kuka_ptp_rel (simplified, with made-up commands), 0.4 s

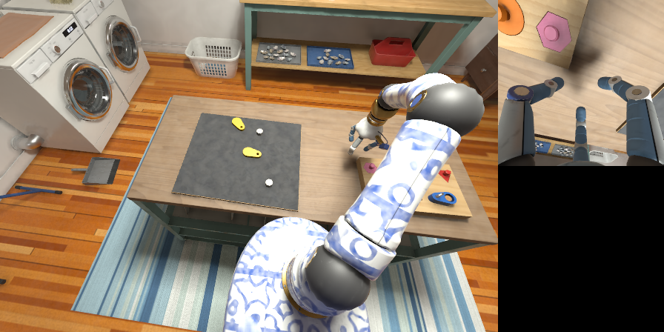R joints 30 50 11 81 -11 50 -95, 569 -210 87, 0 0 -100, 17 99 0, 60, tips 0 -38 146, 33 19 147, -33 19 147. Torso joints 544. Base. Camera 7 159 778, 52 6 -85, 12 -99 0

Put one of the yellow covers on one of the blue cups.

PTP_REL {A1 -8.87, A2 2.32, A3 1.33, A4 -3.17, A5 -1.26, A6 0.82, A7 4.78}
